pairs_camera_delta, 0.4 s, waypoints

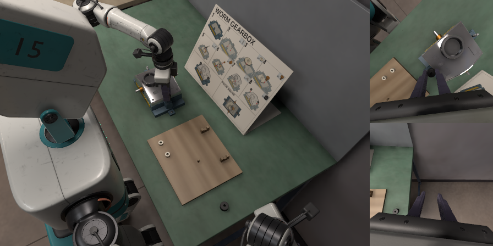R 263 288 725, 45 34 83, 35 79 -51, 40. L -68 -108 1088, 2 54 84, 6 -84 54, 26. Base. Camera 936, -2 -54 -84

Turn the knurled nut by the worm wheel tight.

R: position x=+0 y=+0 z=+0 rotation rx=-0.3 ry=-0.5 rz=-0.4 | L: position x=+0 y=+0 z=+0 rotation rx=+0.3 ry=+10.0 rz=+15.3 grip=+11 | base forward=+0 left=+0 turn_left=+0.0
